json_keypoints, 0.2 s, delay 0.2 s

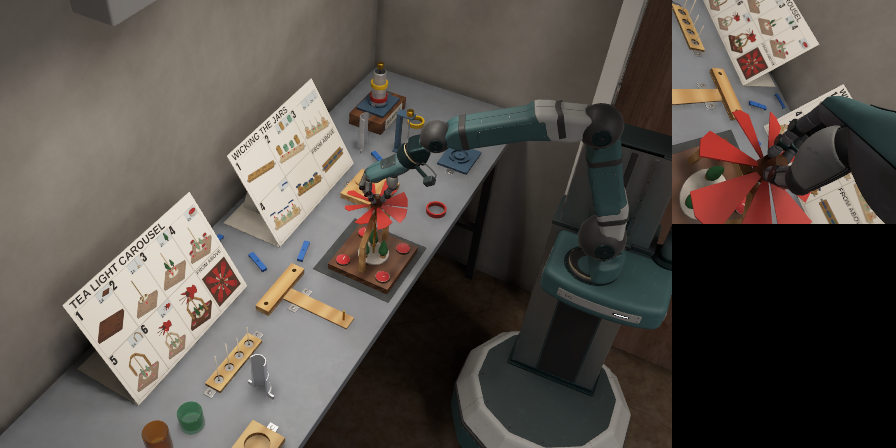R 245 -533 235, -6 -10 -99, 42 -91 7, 10, tips 15 32 124, 23 55 125, 6 59 125. Base. Camera 1517 -11 1477, -64 -32 -70, -46 89 1
{"arm": {"points": [251.9, -521.4, 354.3, 238.5, -519.8, 234.1, 251.0, -546.9, 236.1], "thumb": [15.1, 32.4, 124.5], "index": [23.5, 55.5, 125.4], "middle": [5.9, 59.2, 125.2]}, "base": [0.0, 0.0, 0.000]}

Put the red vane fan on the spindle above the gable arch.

{"arm": {"points": [252.0, -521.3, 354.4, 237.5, -517.6, 234.1, 252.0, -549.0, 236.4], "thumb": [15.1, 29.1, 124.5], "index": [23.7, 58.5, 125.4], "middle": [5.9, 62.5, 125.3]}, "base": [-0.3, 0.0, 0.000]}
